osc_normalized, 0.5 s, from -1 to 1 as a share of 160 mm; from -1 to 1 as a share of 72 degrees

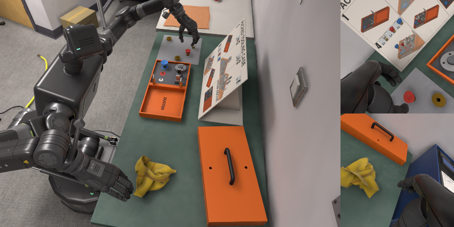R 389 -403 150, 0 0 -100, 100 0 0, 96, tips 15 -12 123, 21 106 124, 4 106 125, -13 107 122, -28 104 102. L 520 447 92, 0 0 -100, -96 27 0, 44, tips 15 -18 124, 24 -76 125, 7 -77 125, -10 -40 66, -21 -39 60. Base. Camera 614 -693 862, -10 64 -77, 99 16 0

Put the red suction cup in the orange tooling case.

[0.000, 0.000, 0.000, 0.000, 0.000, 0.000, -1.00, 0.000, 0.000, 0.000, 0.000, 0.000, 0.000, 0.000, 0.000, 0.000, 0.000, 0.000, 0.000, 0.000, 0.000, 0.000, 0.007, 0.001, -0.007, 0.000, 0.000, 0.000, 0.08, 0.000, 0.000, 0.000, 0.000, 0.000, 0.000, 0.000, 0.000, 0.000, 0.000, 0.000, 0.000, 0.000, 0.000, 0.000, 0.000, 0.000, 0.000]
